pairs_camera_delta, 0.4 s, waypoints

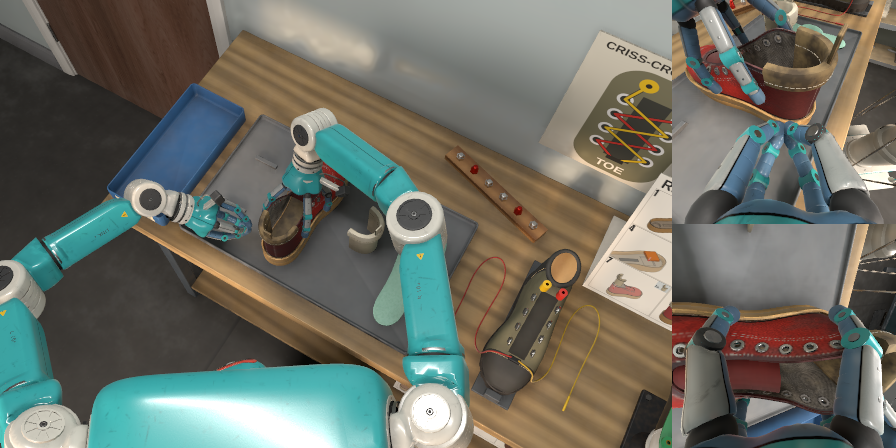R -82 -32 1395, -20 68 71, -94 8 -34, 119, tips 0 -66 123, 67 0 124, 0 66 123, -68 0 123. L -189 6 1371, 80 26 53, 40 42 -81, 1, tips 0 7 124, 7 0 124, 0 -7 125, -7 0 124. Base. Camera 1343, 1 -41 -91

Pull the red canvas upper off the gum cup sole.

R: position x=+0 y=+0 z=+0 grip=-9 thumb thumb_x=+0 thumb_y=+3 thumb_z=+0 index index_x=-5 index_y=+0 index_z=+0 middle middle_x=+0 middle_y=-5 middle_z=+0 ring ring_x=-1 ring_y=+0 ring_z=+0 | L: position x=+0 y=+0 z=+0 grip=-1 thumb thumb_x=+0 thumb_y=-5 thumb_z=-2 index index_x=-7 index_y=+0 index_z=-4 middle middle_x=+0 middle_y=+8 middle_z=-4 ring ring_x=+7 ring_y=+0 ring_z=-4 | base forward=+0 left=+0 turn_left=+0.0
